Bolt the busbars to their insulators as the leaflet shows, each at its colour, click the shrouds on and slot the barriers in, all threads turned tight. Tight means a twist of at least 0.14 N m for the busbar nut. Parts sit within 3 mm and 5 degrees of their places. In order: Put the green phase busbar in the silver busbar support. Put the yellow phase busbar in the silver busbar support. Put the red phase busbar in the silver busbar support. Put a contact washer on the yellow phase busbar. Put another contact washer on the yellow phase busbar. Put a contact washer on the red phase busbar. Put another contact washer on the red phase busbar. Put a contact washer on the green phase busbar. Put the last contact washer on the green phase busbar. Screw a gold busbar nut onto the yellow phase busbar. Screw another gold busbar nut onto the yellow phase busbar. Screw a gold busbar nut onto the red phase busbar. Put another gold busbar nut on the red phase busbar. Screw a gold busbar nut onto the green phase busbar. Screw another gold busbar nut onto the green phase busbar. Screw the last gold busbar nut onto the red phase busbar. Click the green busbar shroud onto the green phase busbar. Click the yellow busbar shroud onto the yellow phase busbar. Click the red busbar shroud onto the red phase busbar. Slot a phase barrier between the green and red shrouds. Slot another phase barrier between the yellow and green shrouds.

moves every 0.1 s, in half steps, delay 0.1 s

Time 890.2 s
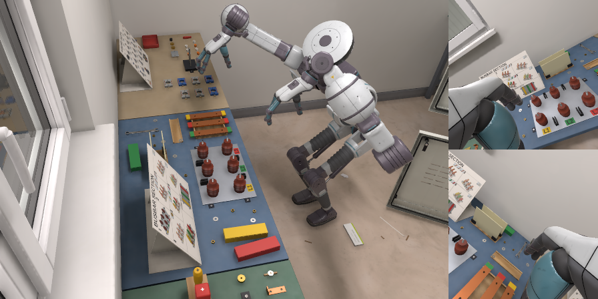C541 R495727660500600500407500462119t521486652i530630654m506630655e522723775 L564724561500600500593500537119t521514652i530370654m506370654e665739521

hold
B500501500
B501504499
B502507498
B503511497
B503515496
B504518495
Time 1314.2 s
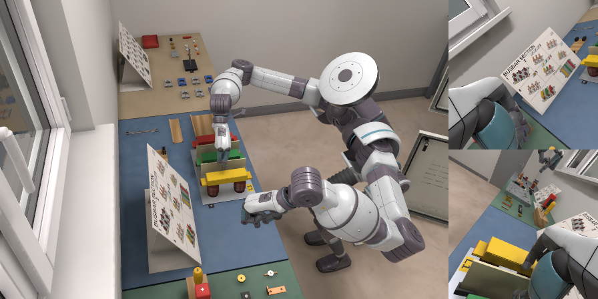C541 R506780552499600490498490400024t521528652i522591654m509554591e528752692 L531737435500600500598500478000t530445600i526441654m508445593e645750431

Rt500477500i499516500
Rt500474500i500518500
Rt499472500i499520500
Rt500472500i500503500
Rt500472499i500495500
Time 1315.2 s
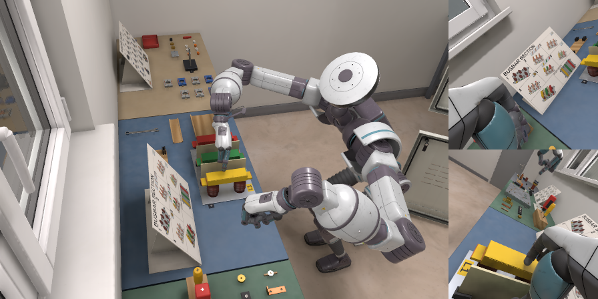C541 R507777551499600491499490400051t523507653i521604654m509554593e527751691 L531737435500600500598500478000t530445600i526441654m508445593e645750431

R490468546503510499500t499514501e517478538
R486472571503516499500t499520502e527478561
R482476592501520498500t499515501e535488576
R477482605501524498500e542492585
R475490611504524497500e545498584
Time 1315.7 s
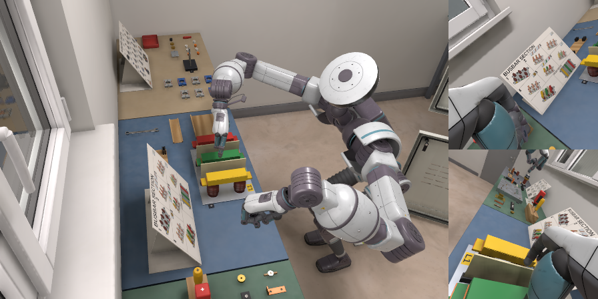C541 R503770566498600492487491401048t522510653i521603654m509554593e533746704 L531737435500600500598500478000t530445600i526441654m508445593e645750432

R475496609504524497500e546502577
R475498606503524499500t500501500e550504578
R476498607503524499500e552506574
R478500608504524497500e551506567
R475500609504524497500e554504566
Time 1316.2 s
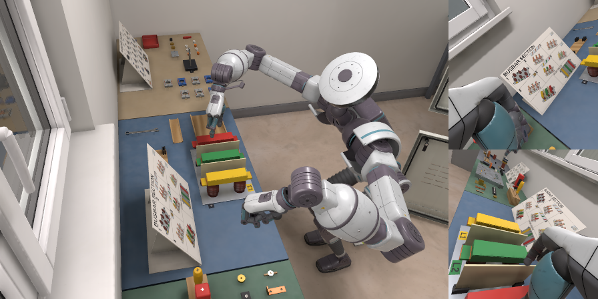C541 R497768596498600494465493407046t522512653i521603654m509554593e547747726 L531737435500600500598500478000t530445600i526441654m508445593e645750431

R474500608503522499500e555504560
R476500607503522499500e554508557
R476500607504524497500e553506550
R476500607505524498500
R475500609504524500500
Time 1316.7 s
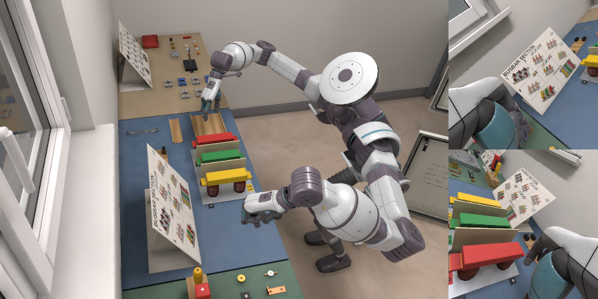C541 R490768626499600496445496417046t522512653i521603654m509554593e562749742 L531737436500600500598500478000t530445600i526441654m508445593e645750431

R475502609503524499500
R475504609504524497500e551510537
R476508607503524499500e548508534
R476512603504524500500e545510530
R482516583503518499500e536510523
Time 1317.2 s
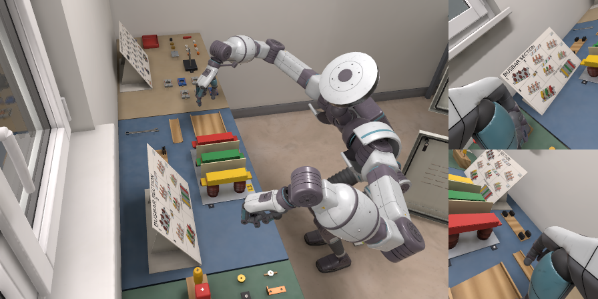C541 R483769656499600498427498431046t522512653i521603654m509554593e576753753 L531737436500600500598500478000t530445600i526441654m508445593e645750431

R486514558503512499500e524506515
R492510532503506499500
R497504514
R498500504502502501500
hold
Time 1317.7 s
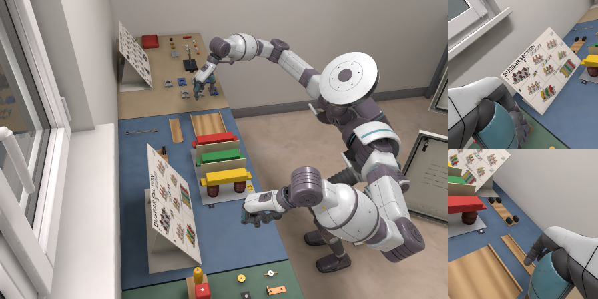C541 R480772670500600500421500439046t522512653i521603654m509554593e582754757 L531737435500600500598500478000t530445600i526441654m508445593e645750431

R500500500500500500500
R500500500
hold
Lt500500505i499495502m500500502
Lt498504526i498475505m499498518
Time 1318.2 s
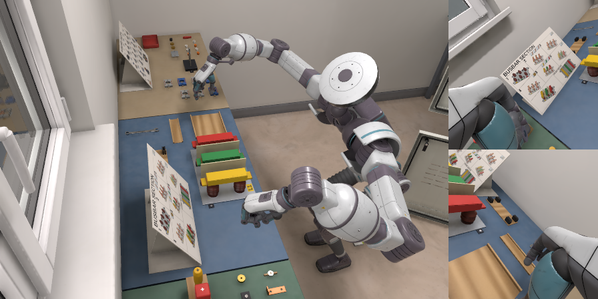C541 R480772670500600500420500440046t522512653i521603654m509554593e582754757 L531737435500600500598500478000t530445600i526440654m508445593e645750432

Lt495528548i499458505m498480544
Lt493557545i502444499m497441555
Lt494558524i505459497m498431538
Lt497539504i505471494m500455513
Lt499517498m500477501
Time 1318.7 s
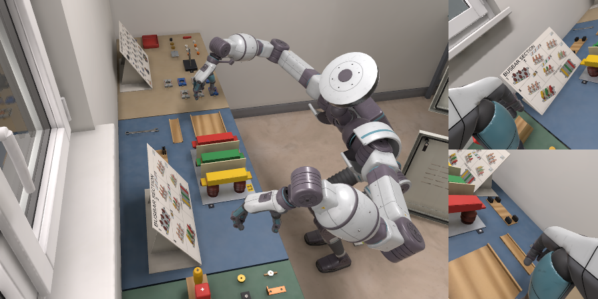C541 R480772670500600500420500440046t522512653i521603654m509554593e582754757 L531737435500600500598500478099t522503654i528383657m505383655e645750432

Lt500507498
Lm500494500
hold
hold
hold
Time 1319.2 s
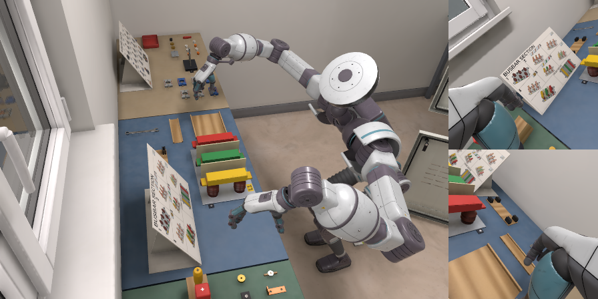C541 R480772670500600500420500440046t522512653i521603654m509554593e582754757 L531737435500600500598500478119t522514652i529376655m506370655e645750432

hold
hold
hold
hold
hold
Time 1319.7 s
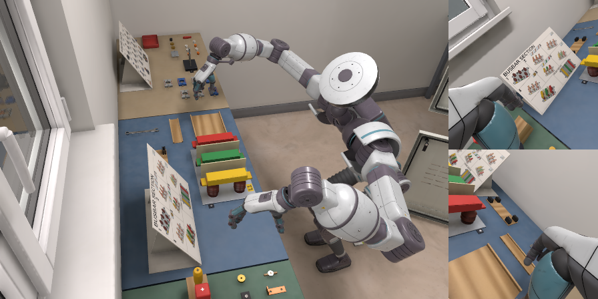C541 R480772670500600500420500440046t522512653i521603654m509554593e582754757 L531737435500600500598500478119t522514652i529376655m506370655e645750432

hold
hold
hold
hold
hold
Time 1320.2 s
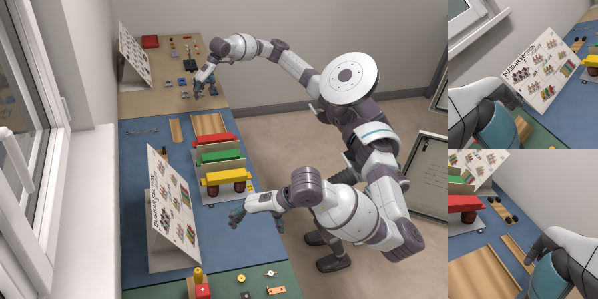C541 R480772670500600500420500440046t522512653i521603654m509554593e582754757 L531737435500600500598500478119t522514652i529376655m506370655e645750432

done
